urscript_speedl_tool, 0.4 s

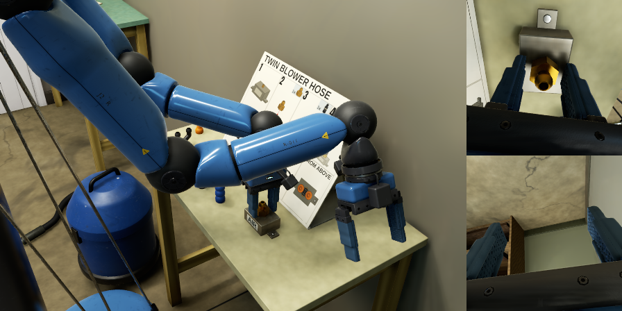R 250 595 593, 20 89 -41, 90 0 44, 94. L 64 727 848, 0 100 0, -91 0 -42, 42. Camera 779, -1 56 83, 100 1 0

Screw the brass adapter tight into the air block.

speedl(in_tool([0.000, 0.000, 0.000, 0.00, 0.00, 0.00]), a=5) # right
rq_move(0) # right
speedl(in_tool([0.001, -0.001, 0.001, 0.00, 0.00, -0.01]), a=5) # left
rq_move(255) # left
